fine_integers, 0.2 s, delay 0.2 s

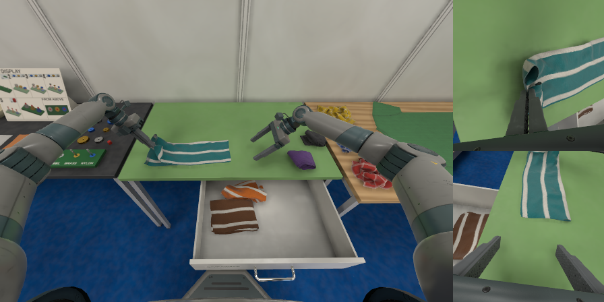R 689 -137 867, -1 67 -74, 100 1 0, 110. L 707 373 870, 1 -44 -90, 0 -90 44, 3. Base. Head 0 48. Camera 136 1 1468, 67 0 -75, 0 -100 0
68908,-13749,86696,-17825,-18005,-6822,11040,70741,37297,87043,26883,76,62,333,0,0,0,12,8378

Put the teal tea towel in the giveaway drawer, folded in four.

68907,-13755,86686,-17818,-18009,-6835,11040,70679,38875,83411,26229,73,66,542,7,11,5,14,8377
